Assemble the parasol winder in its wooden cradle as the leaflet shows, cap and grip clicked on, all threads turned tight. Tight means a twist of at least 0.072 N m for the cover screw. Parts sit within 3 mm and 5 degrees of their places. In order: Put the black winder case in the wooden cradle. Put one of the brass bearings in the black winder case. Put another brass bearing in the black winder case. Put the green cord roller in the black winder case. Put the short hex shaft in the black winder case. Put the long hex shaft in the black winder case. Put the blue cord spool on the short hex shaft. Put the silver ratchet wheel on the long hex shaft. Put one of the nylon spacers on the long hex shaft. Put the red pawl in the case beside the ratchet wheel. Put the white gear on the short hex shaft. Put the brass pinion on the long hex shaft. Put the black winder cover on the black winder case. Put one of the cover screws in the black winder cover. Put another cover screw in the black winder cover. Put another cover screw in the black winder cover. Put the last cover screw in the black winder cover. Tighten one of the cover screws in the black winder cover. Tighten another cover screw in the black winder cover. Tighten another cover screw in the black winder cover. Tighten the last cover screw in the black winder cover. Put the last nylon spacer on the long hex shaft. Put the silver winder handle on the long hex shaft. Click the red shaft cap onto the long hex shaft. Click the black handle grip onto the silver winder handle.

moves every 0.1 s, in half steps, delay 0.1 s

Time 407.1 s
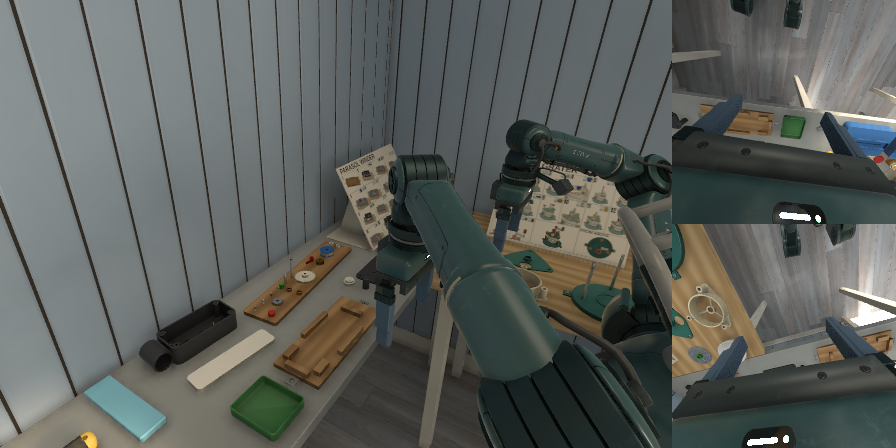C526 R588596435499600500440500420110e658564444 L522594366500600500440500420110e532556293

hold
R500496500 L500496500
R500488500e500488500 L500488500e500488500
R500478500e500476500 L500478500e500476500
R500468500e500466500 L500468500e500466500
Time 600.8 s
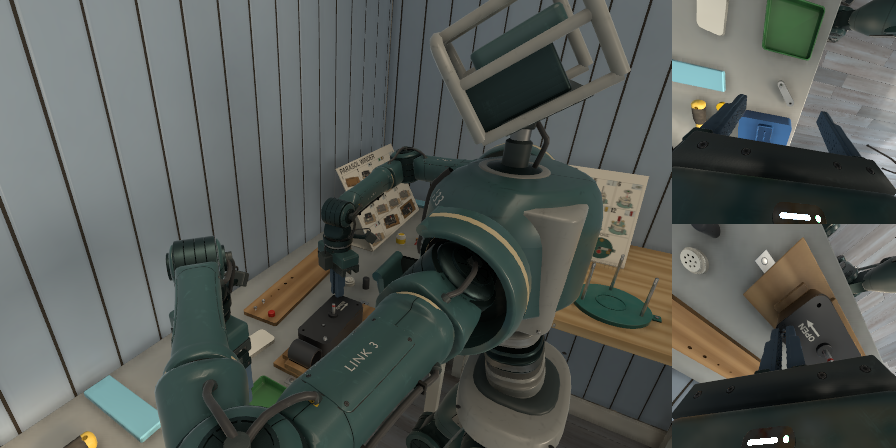C526 R497642451500600500554500416008e545577508 L452619358500600500584500446098e480566288

hold
R500504500
R500502500
R500500500
R498500500
hold
R498500498
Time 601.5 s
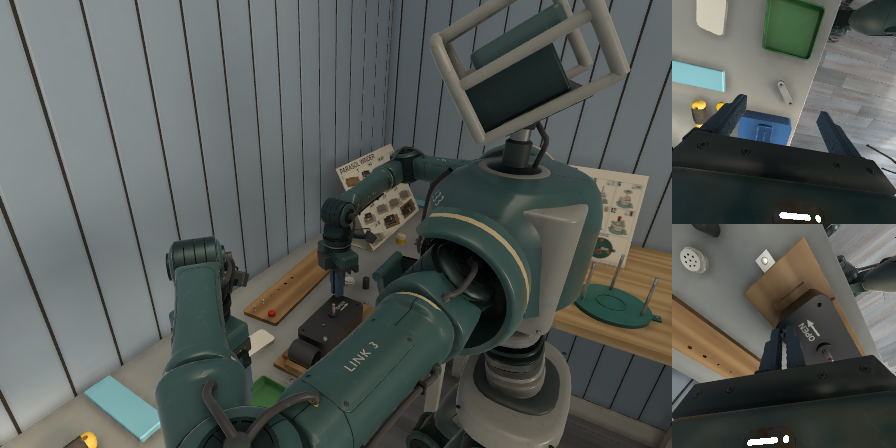C526 R497642451500600500554500416008e545577508 L452619358500600500584500446098e480566288

R501500496
R503500496
R504500501
R504500503
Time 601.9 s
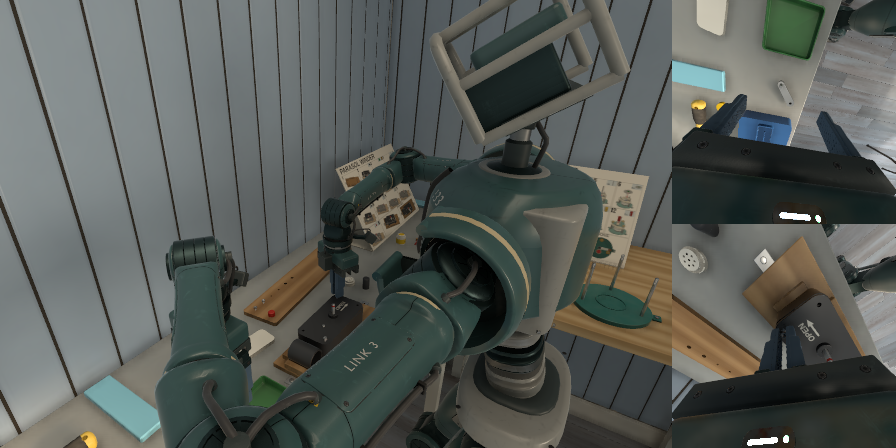C526 R497642450500600500554500416008e545577507 L452619358500600500584500446098e480566288

R501502504
R499502504
R496500501
hold
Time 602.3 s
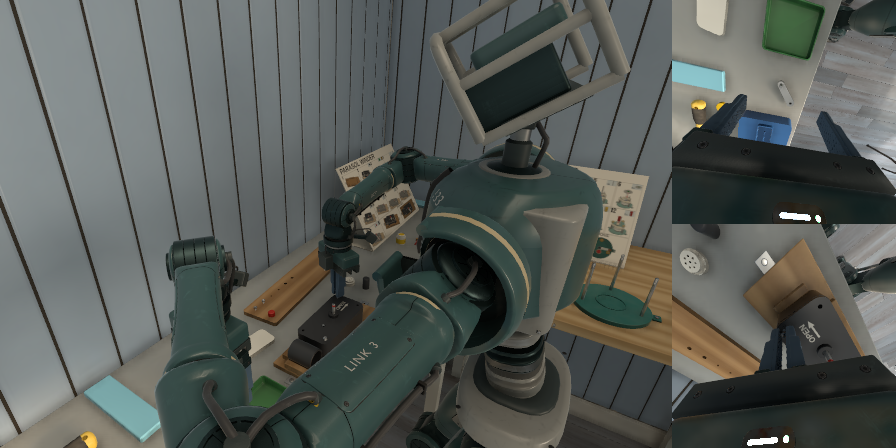C526 R498642451500600500554500416008e546577508 L452619358500600500584500446098e480566288

hold
R498500498
R500502498
hold
hold
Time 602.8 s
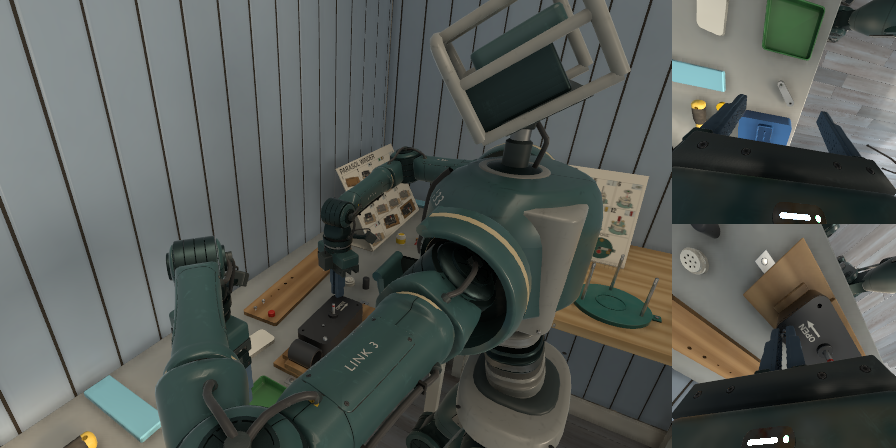C526 R498642451500600500554500416008e545577508 L452619358500600500584500446098e480566288

hold
R500506500
R500510500
R500510500
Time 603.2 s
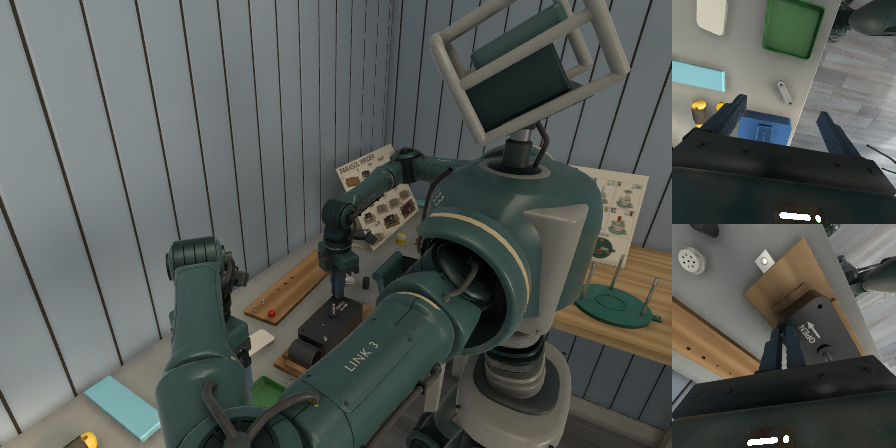C526 R498643451500600500554500416008e545577508 L452619358500600500584500446098e480566288

R500506498500508500500
R498502500500548500500
R498504500500592500500
R500504500500614500500e500508498
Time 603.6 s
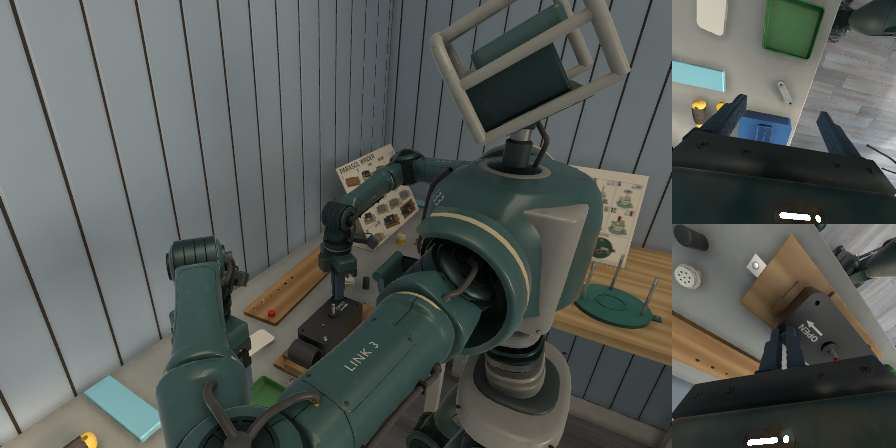C526 R498644451500600500533500406008e545578507 L452619358500600500584500446098e480566288

R500502500500618500500
R500504500500618498500
R498504500500618498500
R498502500500620498500
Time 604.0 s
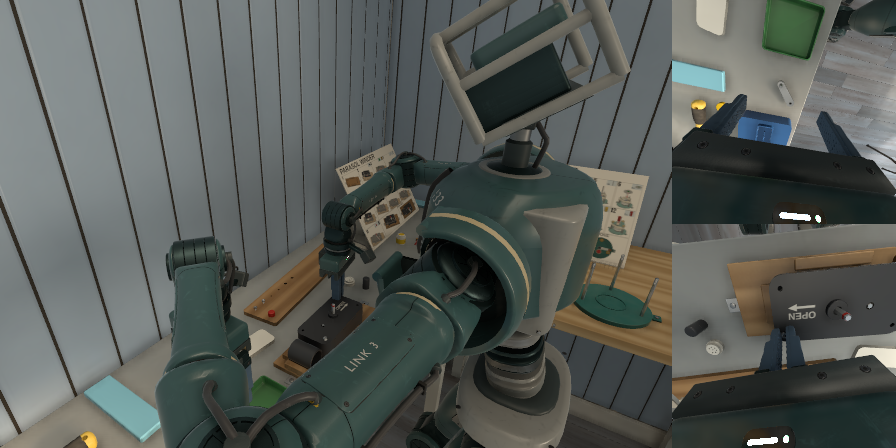C526 R498644451500600500450500413008e546580508 L452619358500600500584500446098e480566288

R500502500502620500500
R500502500502620500500
R500502500500618500500
R500502500500618500500
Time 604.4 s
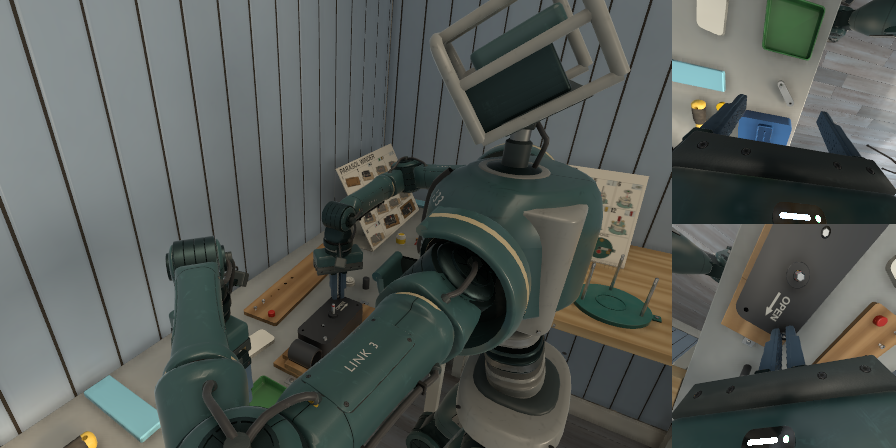C526 R498644451500600500401500484008e547584507 L452619358500600500584500446098e480566288

R500502500500618498500
R500502500500620498500
R500502500500618500500
R500502500500618500500
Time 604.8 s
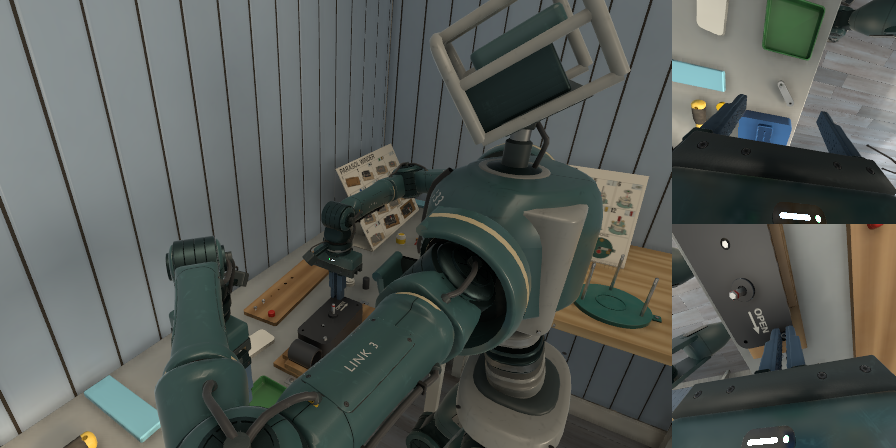C526 R497644451500600500424500565008e547588507 L452619358500600500584500446098e480566288

R500502500500618500500
R500502500500618498500
R500502500500618498500e503516496
R500502500500618500500
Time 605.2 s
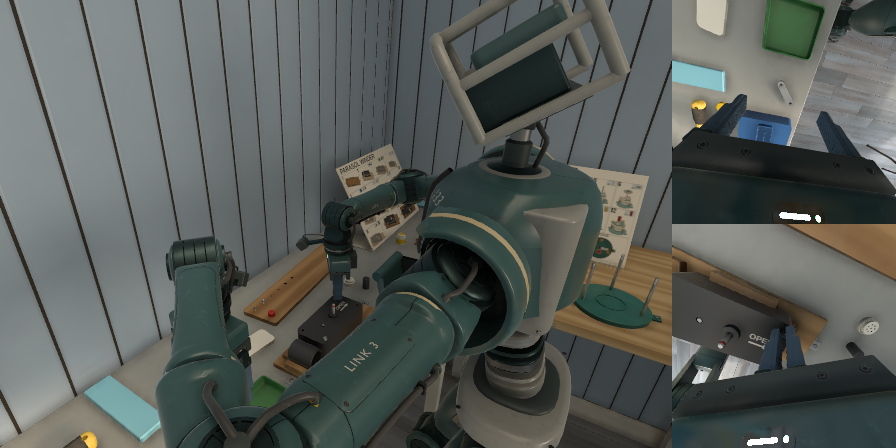C526 R497644451500600500501500600008e548592506 L452619358500600500584500446098e480566288

R500502500500618500500
R500502500500618498500
R500502500500618498500
R500502500500616500500
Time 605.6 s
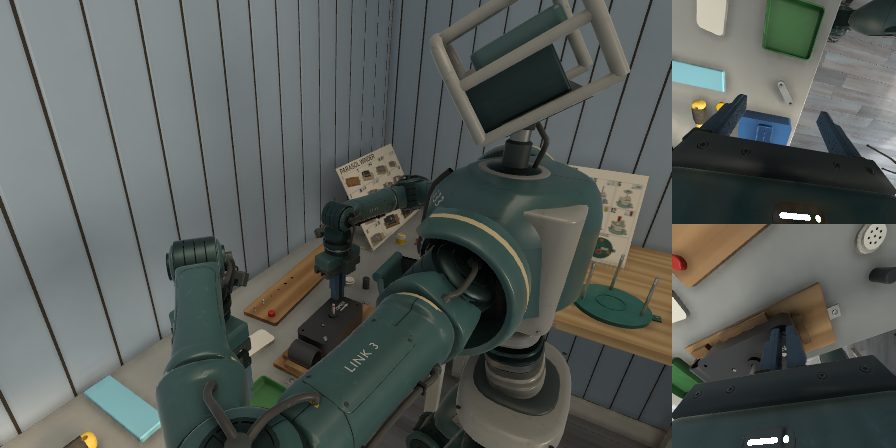C526 R498644451500600500578500563008e549596505 L452619358500600500584500446098e480566288

R500502500500618500500
R500502500500618498500
R500502500500610498500
R500502500500570500500
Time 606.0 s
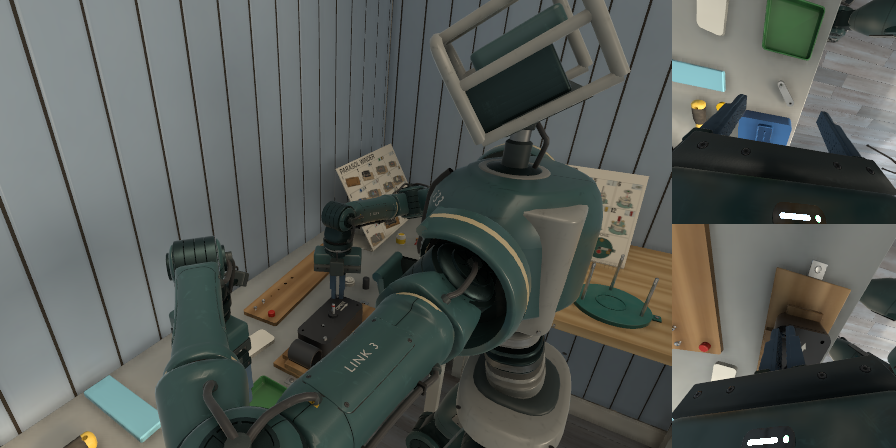C526 R498644451500600500598500482008e551602503 L452619358500600500584500446098e480566288

R500502500500526500500
hold
hold
R498502500500500500510
